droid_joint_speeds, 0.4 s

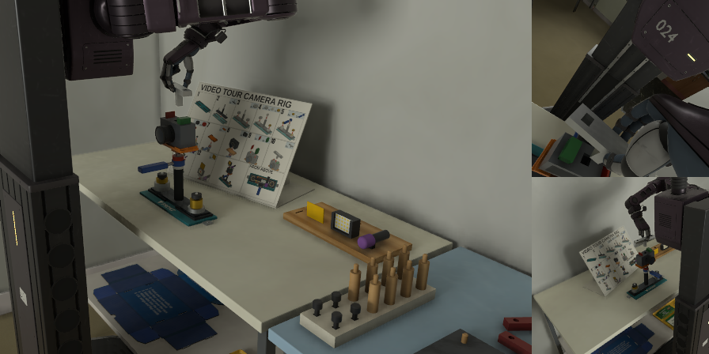R joints 97 26 -104 122 128 -70 -85, 268 -11 329, 1 1 -100, -98 18 0, 18, tips 12 24 104, 19 55 105, 5 55 105, -9 36 47, -19 36 42. Torso joints 762. Base. Camera -513 -1307 636, 60 72 -34, 78 -63 3

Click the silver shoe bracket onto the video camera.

[-0.01, -0.19, -0.23, -0.10, -0.06, 0.03, -0.33, 0.95, 0.000, 0.000, 0.000, 0.000, 0.000, 0.000, 0.000, 0.000, 0.000, 0.000, 0.000, 0.000, 0.000, 0.000, 0.000, 0.000, 0.000, 0.000, 0.000]
